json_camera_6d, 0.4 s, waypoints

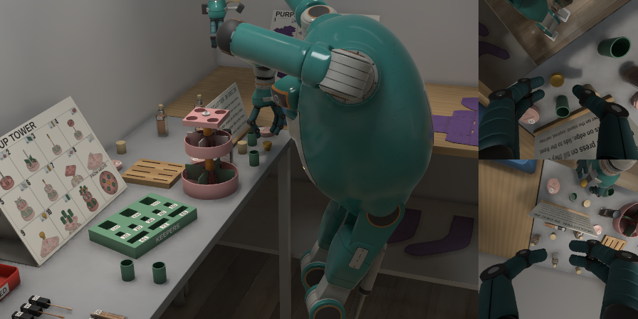R -62 -352 2183, 4 90 43, -3 43 -90, 30, tips 0 -24 130, 12 23 131, -12 23 131. L 84 -87 2177, 4 90 42, -85 25 -47, 43, tips 0 31 145, 12 -29 146, -12 -29 147. Base. Camera 914, -4 -90 -42
{"right": {"position": [-0.062, -0.352, 2.183], "rotation": [0.998, -0.024, -0.049, -0.034, 0.428, -0.903], "gripper": 0.030, "thumb": [0.000, -0.024, 0.130], "index": [0.012, 0.023, 0.131], "middle": [-0.012, 0.023, 0.131]}, "left": {"position": [0.084, -0.087, 2.177], "rotation": [0.529, 0.342, -0.776, -0.848, 0.253, -0.467], "gripper": 0.043, "thumb": [0.000, 0.031, 0.145], "index": [0.012, -0.029, 0.146], "middle": [-0.012, -0.029, 0.147]}, "base": [0.000, 0.000, 0.000]}

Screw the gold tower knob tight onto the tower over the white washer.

{"right": {"position": [-0.062, -0.352, 2.183], "rotation": [0.998, -0.025, -0.049, -0.034, 0.428, -0.903], "gripper": 0.029, "thumb": [0.000, -0.024, 0.130], "index": [0.012, 0.022, 0.131], "middle": [-0.012, 0.023, 0.131]}, "left": {"position": [0.086, -0.057, 2.194], "rotation": [0.529, 0.342, -0.777, -0.848, 0.253, -0.466], "gripper": 0.044, "thumb": [0.000, 0.031, 0.145], "index": [0.012, -0.029, 0.146], "middle": [-0.012, -0.030, 0.147]}, "base": [0.000, 0.000, 0.000]}
